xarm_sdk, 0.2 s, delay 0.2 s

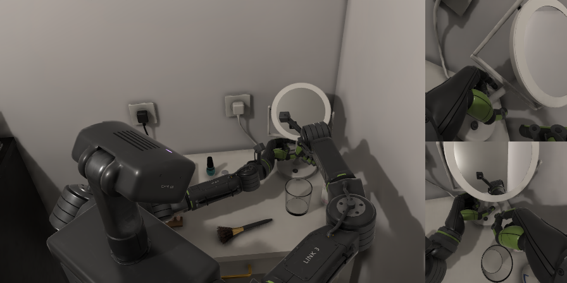R 639 46 897, -18 34 -92, 98 6 -17, 0, tips 33 78 94, 28 106 124, 5 40 64, -10 37 58, -22 37 55. L 748 116 853, 80 -58 -14, -58 -81 0, 29, tips 15 -16 124, 15 -77 125, 6 -44 74, -10 -40 66, -21 -39 60. Camera -197 -438 1774, 55 55 -63, 66 -75 -7
right.set_servo_cartesian([638.6, 46.0, 896.6, -169.3, -20.0, 89.8])
right.set_gripper_position(0)
right.move_thumb(32.9, 78.3, 94.1)
right.move_index(27.9, 106.3, 124.0)
right.move_middle(5.2, 40.0, 64.4)
right.move_ring(-9.8, 37.3, 58.3)
right.move_little(-22.1, 37.4, 54.6)
left.set_servo_cartesian([747.7, 115.7, 853.0, -179.4, -81.8, -36.2])
left.set_gripper_position(257)
left.move_thumb(15.2, -16.5, 124.2)
left.move_index(15.2, -77.2, 125.2)
left.move_middle(5.9, -43.8, 74.4)
left.move_ring(-10.1, -39.8, 66.2)
left.move_little(-20.9, -39.0, 59.6)

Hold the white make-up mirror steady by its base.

right.set_servo_cartesian([642.0, 45.3, 896.2, -169.3, -20.0, 89.7])
right.move_thumb(32.7, 78.2, 94.4)
right.move_index(29.0, 109.7, 121.5)
right.move_middle(5.2, 40.0, 64.3)
right.move_ring(-9.9, 37.3, 58.2)
right.move_little(-21.6, 36.7, 54.9)
left.set_servo_cartesian([757.2, 105.5, 850.5, -179.5, -82.6, -40.2])
left.move_thumb(15.2, -15.9, 124.3)
left.move_index(14.8, -77.7, 125.2)
left.move_middle(5.9, -43.9, 73.8)
left.move_ring(-10.2, -39.9, 65.4)
left.move_little(-21.3, -39.0, 59.1)
